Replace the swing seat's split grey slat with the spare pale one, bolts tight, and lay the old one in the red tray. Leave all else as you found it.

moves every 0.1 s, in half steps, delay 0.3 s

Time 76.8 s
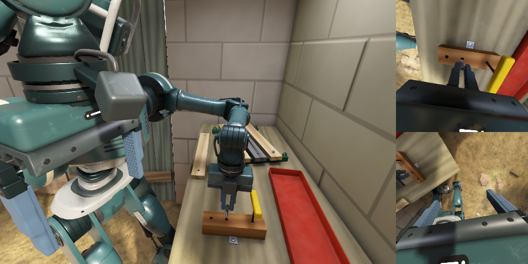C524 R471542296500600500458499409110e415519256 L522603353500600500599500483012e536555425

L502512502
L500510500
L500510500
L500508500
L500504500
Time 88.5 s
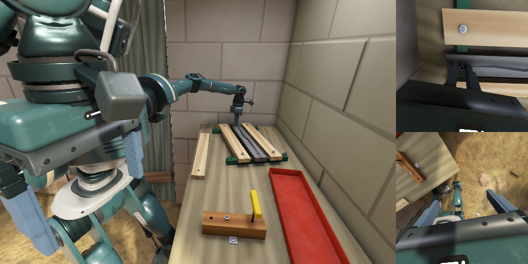C524 R471542296500600500458499409110e415519256 L561612531500600500485500401018e493543503

L500500502498618500500
L500500502500618502500
L500500500500616502500
L500500498498616502500
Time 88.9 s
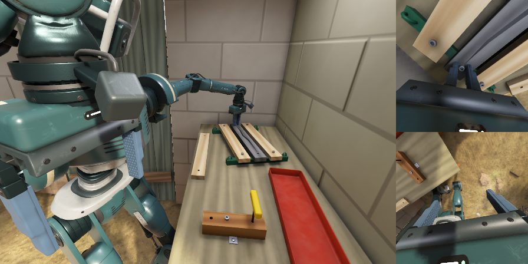C524 R471542296500600500458499409110e415519256 L561612531500600500416500446018e493543503

L500500500498618502500
L500500500498618500500
L500500500498618500500
L500500500500618502500
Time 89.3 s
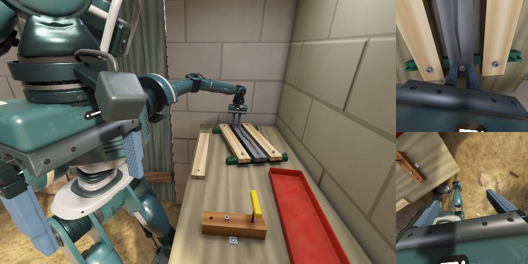C524 R471542296500600500458499409110e415519256 L561612531500600500402500520018e493543503

L500500500500618502500
L502500500498618502500
L500500502498618502500
L500500500498618502500
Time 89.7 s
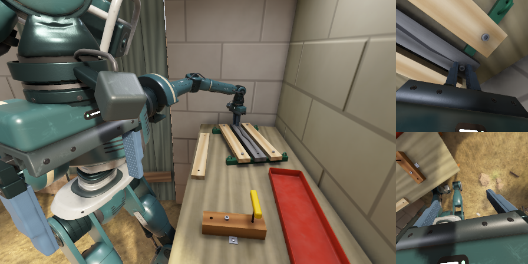C524 R471542296500600500458499409110e415519256 L561611531500600501462499592018e493542503

L500500500498618500500
L500500500498618500500
L500500500498618502500
L500500500498618502500
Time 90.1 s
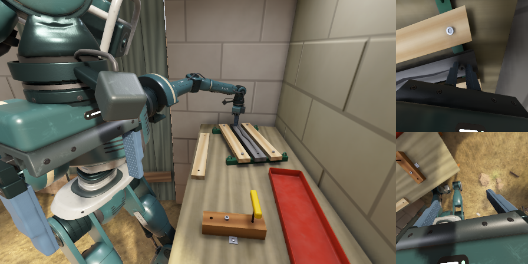C524 R471542296500600499458499409110e415519256 L561611531500600501547500588018e493543503

L500500500500616502500
L500500500500618502500
L500500500498618502500
L500500500498618502500
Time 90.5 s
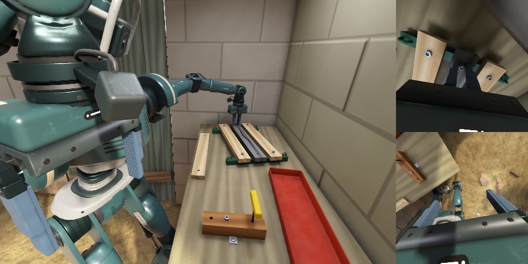C524 R471542296500600500458499409110e415519256 L561611531500600500595500531018e493542503

L500500500498610502481
L500500500500570500500
L500500500500526500500
hold
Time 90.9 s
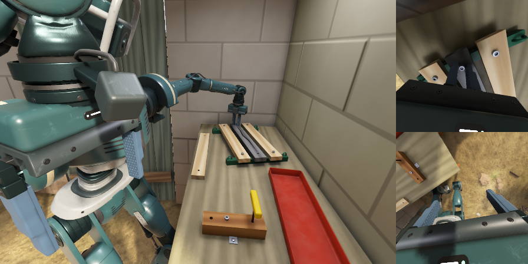C524 R471542296500600499458499409110e415519256 L561611531500600501579500438018e493542503

L500500500500492500500
L500500500500450500500
L500500500500406500500e500508500
L500500500502388498500
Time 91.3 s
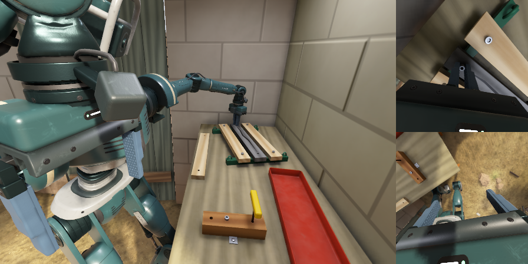C524 R471542296500600500458499409110e415519256 L561611531500600501556500417012e493542503

L500500500502382498500
L500500500502382498500
L500500500502384498500
L500500500502382498500
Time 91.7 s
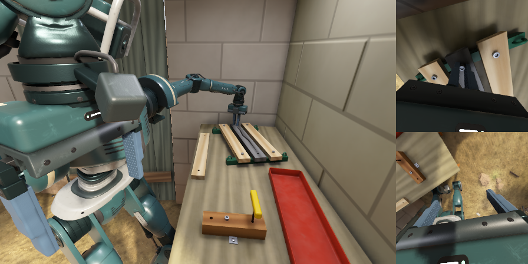C524 R471542296500600500458499409110e415520256 L561611531500600501592500460012e493543503

L502500500502382498500
L502500500502382498500
L502500500502382496500
L502500500502382496500
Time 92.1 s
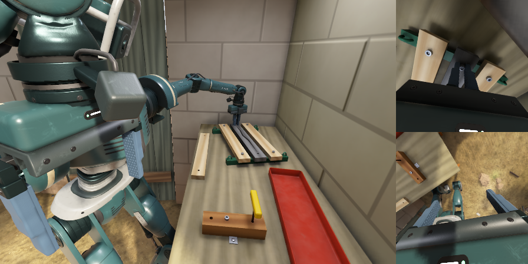C524 R471542296500600499458499409110e415520256 L561611531500600501589500545012e493543503

L502500500502384498500
L502500500502382498500
L502500500502382498500
L502500500502382498500
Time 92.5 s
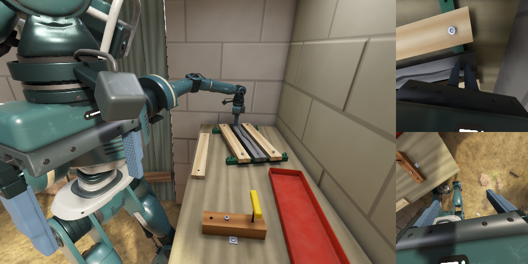C524 R471542296500600500458499409110e415520256 L561611531500600501523499597012e493543503

L502500500502382498500
L502500500502380498500
L502500500502384498500
L502500502502382498500
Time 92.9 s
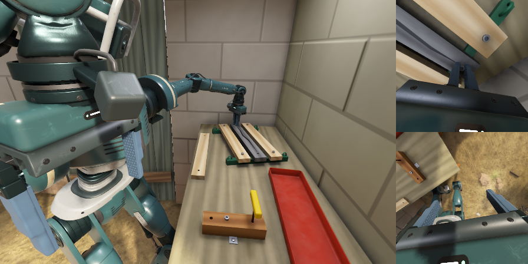C524 R471542296500600500458499409110e415520256 L561611531500600500440500580012e493542503

L500500502502384498500
Re500500498 L500500502502382498500e498506502
L500500500502382498500
L502500500502376498500
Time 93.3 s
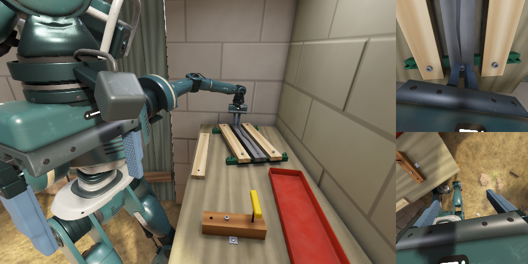C524 R471542296500600500458500409110e415520256 L561611531500600500400500505012e493542503

L500500500502378498500
L500500500502382500500
L500500500502390500500
L500500500500430498500
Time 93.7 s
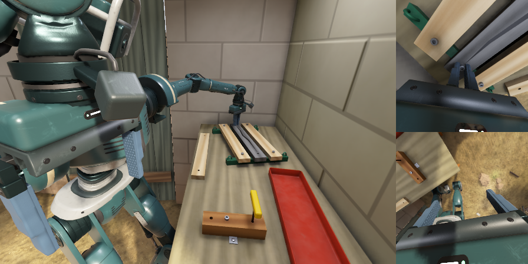C524 R471542296500600499458500409110e415520256 L561611531500600500432500426012e493543503

L500500500500474498500
hold
hold
hold
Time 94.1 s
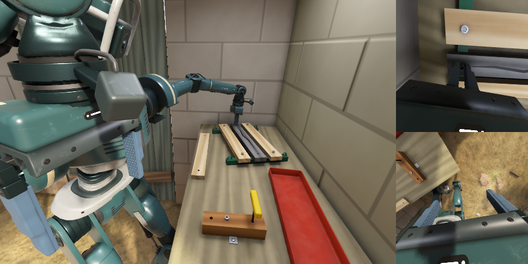C524 R471542296500600500458499409110e415520256 L561611531500600500499500400012e493543503

hold
L498502500
L498502502
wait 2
L498502500500500502510
L498502500500500502507
hold
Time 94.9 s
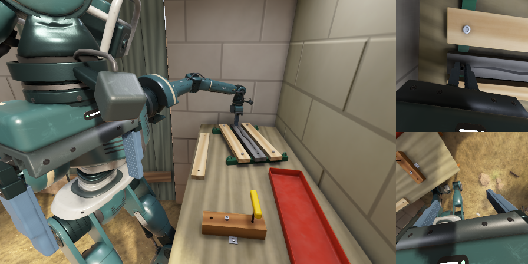C524 R471542296500600500458500409110e415520256 L561611531501600500501500400012e493542503

hold
L500500500500526500500
L502500500500574500500
L502500500498606500500
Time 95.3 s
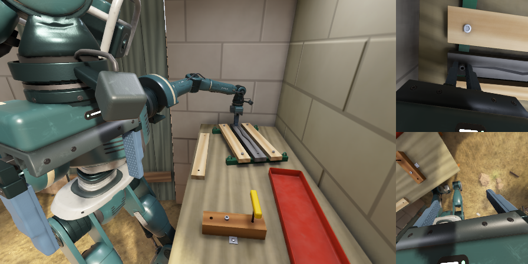C524 R471542296500600500458499409110e415520256 L561611531500600500501500400019e493543503

L500500500498616502500
L500500500500616502500
L500500500500616502500
L500500500498618502500
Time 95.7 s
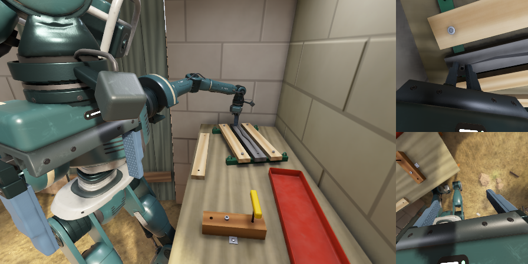C524 R471542296500600500458499409110e415520256 L561611531500600500456500410019e493543503

L500500500498618502500
L500500500498618500500
L500500500498618500500
L500500500498618502500
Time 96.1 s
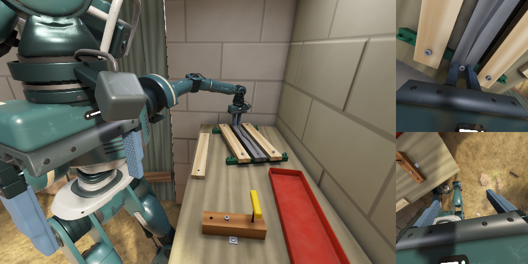C524 R471542296500600500458499409110e415520256 L561611531500600501403500475019e493543503

L500500500500618502500
L500500500500618502500
L500500500498616502500
L500500500498618502500
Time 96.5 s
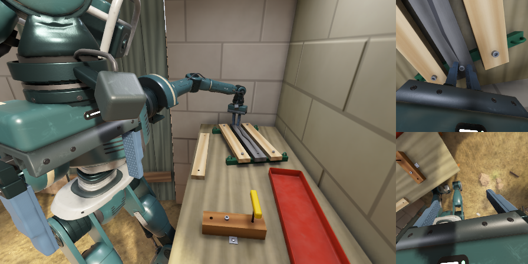C524 R471542296500600500458499409110e415520256 L561611531500600500413500550019e493542503

L500500500498618500500
L500500500498616500500
L500500500498616502500
L500500500498618502500
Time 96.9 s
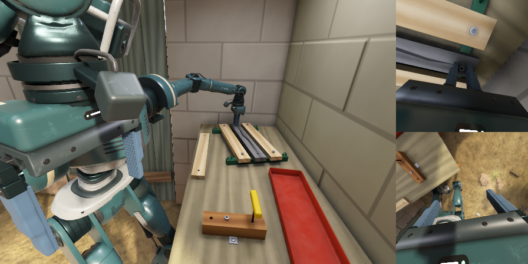C524 R471542296500600500458499409110e415520256 L561611531500600501494499600019e493542503

L500500500500618502500
L500498500500616502500
L500500500498616502500
L500500500498618502500
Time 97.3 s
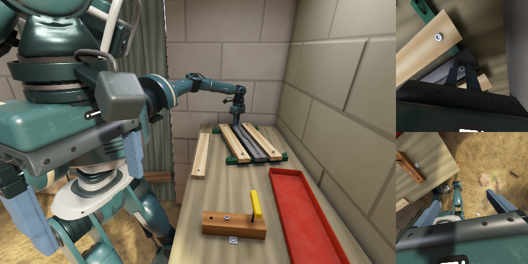C524 R471542296500600500458499409110e415520256 L561611531500600500573500569019e493542503

L500500500498620502500
L500500500498618502500
L500500500498616502500
L500500500498592500481
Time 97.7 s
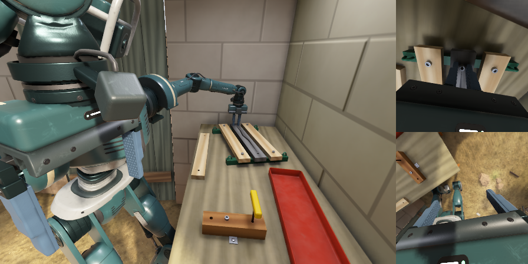C524 R471542296500600500458499409110e415520256 L561611531500600501599500489019e493542503

L500500500500546500500
hold
hold
hold
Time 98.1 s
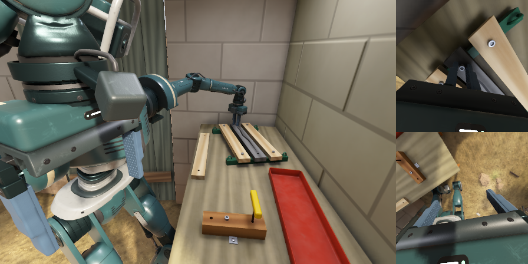C524 R471542296500600500458499409110e415520256 L561611531500600500561500421019e493542503

hold
L500500500500474500500
L500500500500428500500e500508502
L500500500502394498500
L500500500502384498500
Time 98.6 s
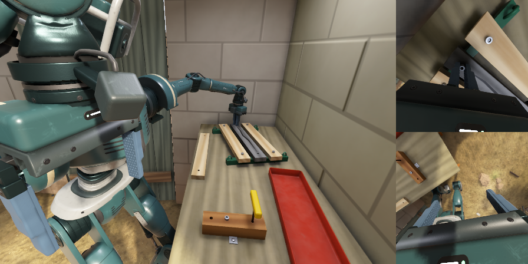C524 R471542296500600500458499409110e415520256 L561611531500600501557500418011e493542503

L500500500502382498500
L500500500502382498500
L500500500502382498500
L500500500500382498500
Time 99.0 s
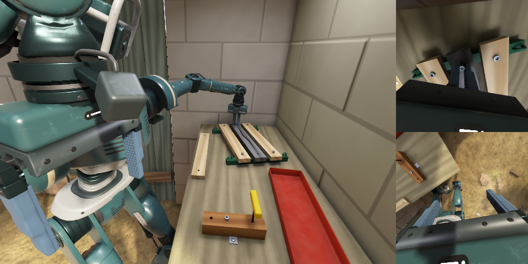C524 R471542296500600500458500409110e415520256 L561611531500600501596500471011e493543503

L500500500500382498500
L500500500502384498500
L500500500502382498500
L500500500502382498500
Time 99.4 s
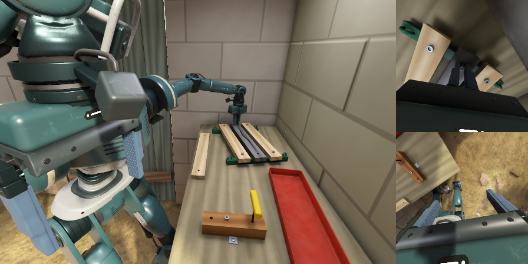C524 R471542296500600499458499409110e415520256 L561611531500600500583500555011e493543503

L500500500502382498500
L500500500502382500500
L500500500502382500500
L500500500502382498500
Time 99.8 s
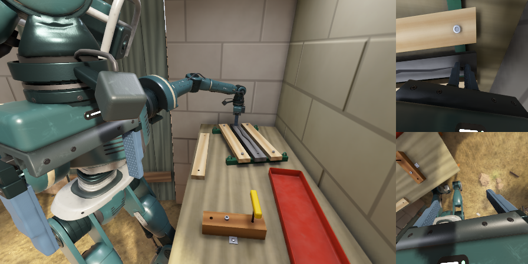C524 R471542296500600500458499409110e415520256 L561611531500600500511500599011e493542503

L500500500502382498500
L500500500502384498500
L500500500502384498500
L500500500502382498500
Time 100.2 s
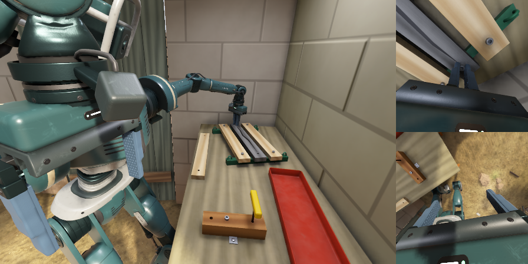C524 R471542296500600500458499409110e415520256 L561611531500600501431500572011e493542503

Re500500498 L500500500500380498500e498508502
L500500500500382498500
L500500500500376498500
L500500500502376498500
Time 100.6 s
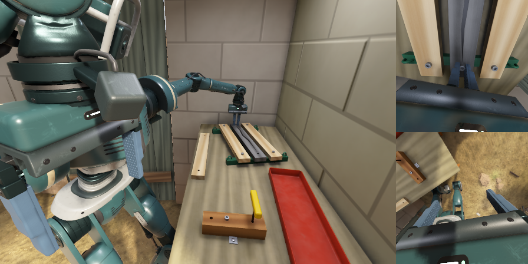C524 R471542296500600500458500409110e415520256 L561611531500600501400500494011e493542503

L500500500502382500500
L500500500502382500500
L500500500502410498500
L500500500500456498500
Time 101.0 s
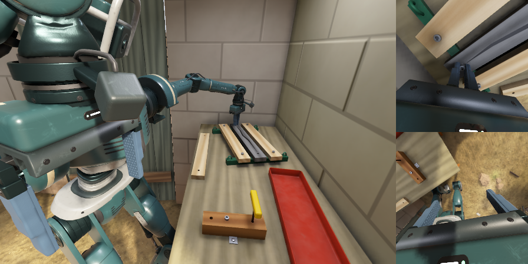C524 R471542296500600500458500409110e415520256 L561611531500600500441501419011e493543503

L500500500500488500500
hold
L500500500500500500500
L500500500500500500510
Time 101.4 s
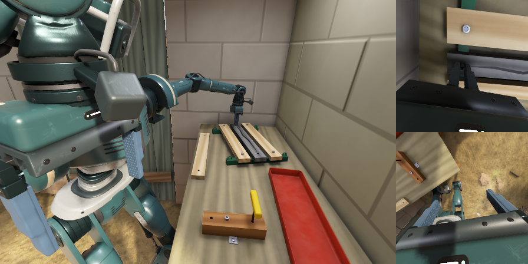C524 R471542296500600500458500409110e415520256 L561611531500600500500500400011e493542503

L500500500500500500507
hold
hold
L500500500500526500500
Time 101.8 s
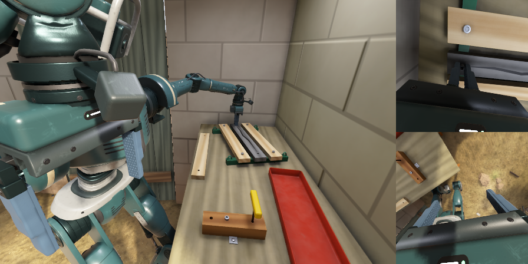C524 R471542296500600500458500409110e415520256 L561611531500600500501500400011e493543503

L500500500500572500500
L500500500498606502500
L500500500498618502500
L500500500498618502500
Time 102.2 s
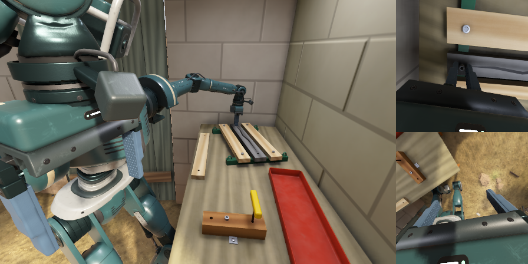C524 R471542296500600500458500409110e415520256 L561611531500600501494501400018e493542503

L500500500498618500500
L500500500498618500500
L500500500500616502500
L500500500500618502500
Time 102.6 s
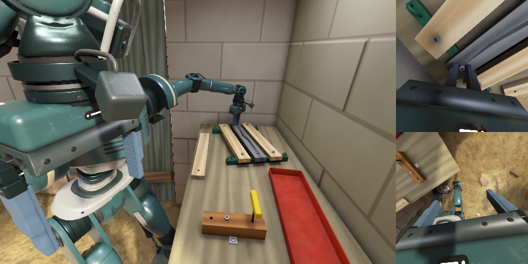C524 R471542296500600500458499409110e415520256 L561611531500600500423500437018e493542503

L500500500498618502500
L500500500498618502500
L500500500498618500500
L500500500498618500500
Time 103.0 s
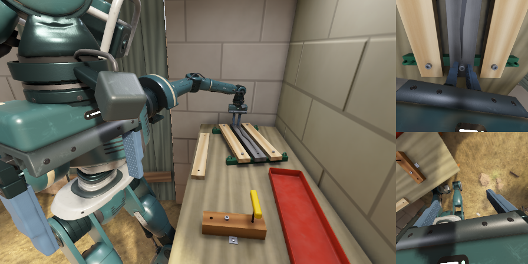C524 R471542296500600500458500409110e415520256 L561611531500600501402500519018e493542503

L500500502500618502500
L500500500500618502500
L500500500498618502500
L500500500498618502500
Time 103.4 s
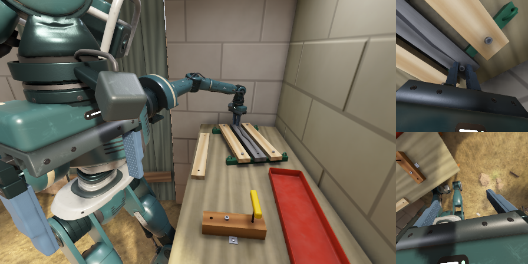C524 R471542296500600500458500409110e415520256 L561611531500600500451500587018e493542503

L500500500498618502500
L502500500498618500500
L500500500498616500500
L500500500498616502500
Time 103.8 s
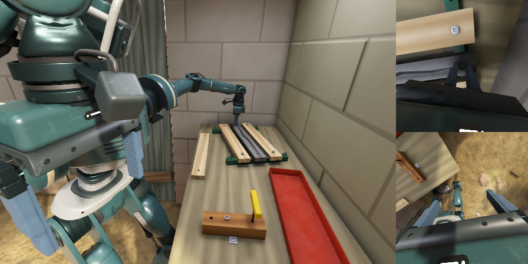C524 R471542296500600500458500409110e415520256 L561611531500600501526499597018e493542503

L500500500500618502500
L500500500500620502500
L498500500498620502500
L500500500498618502500
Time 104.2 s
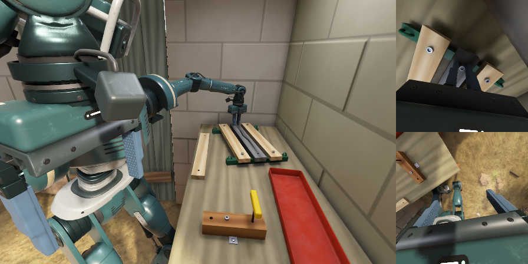C524 R471542296500600500458500409110e415520256 L561611531500600500595499533018e493542503

L500500500498618502500e500506502
L500500500500592502481
L500500500500546500500
hold
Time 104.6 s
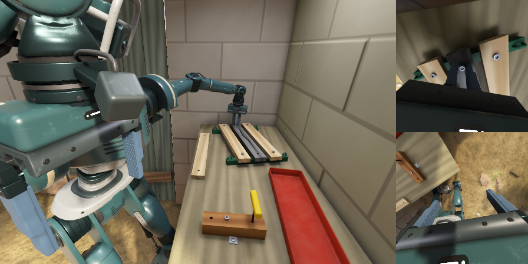C524 R471542296500600500458500409110e415520256 L561611531500600501585500448018e493542503

hold
L500500500500474500500
L500500500500432500500
L500500500500400498500
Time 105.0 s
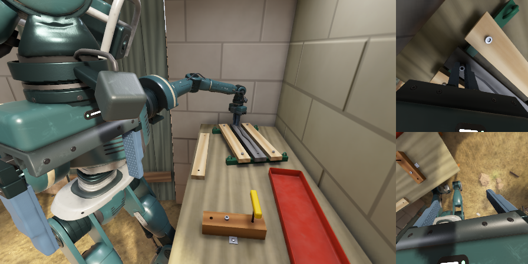C524 R471542296500600500458500409110e415520256 L561611531500600501556500417012e493542503

L500500500502392498500
L500500500502390498500
L500500500502390500500
L500500500500390500500
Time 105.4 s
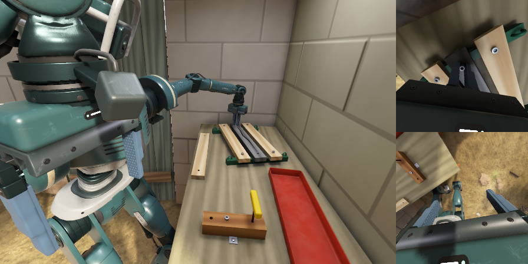C524 R471542296500600500458499409110e415520256 L561611531500600500586500449012e493542503

L500500500502390498500
L500500500502390498500
L500500500502390498500
L500500500502390498500
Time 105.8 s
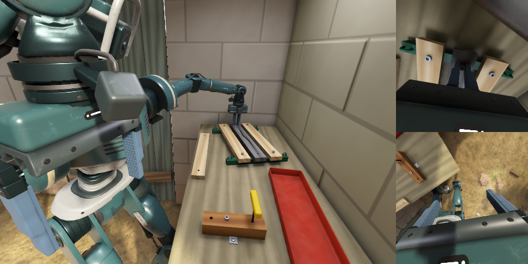C524 R471542296500600500458499409110e415520256 L561611531500600500596500527012e493543503

L500500500502390498500
L500500500500388498500
L500500500500390498500
L500500500502390498500
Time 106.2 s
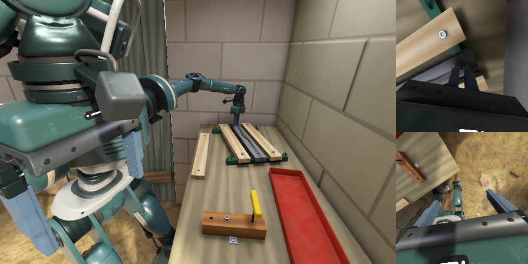C524 R471542296500600500458500409110e415520256 L561611531500600501546499589012e493542503

L500500500502392500500e500504502
L500500500502390500500
L500500500502388498500
L500500500502390498500
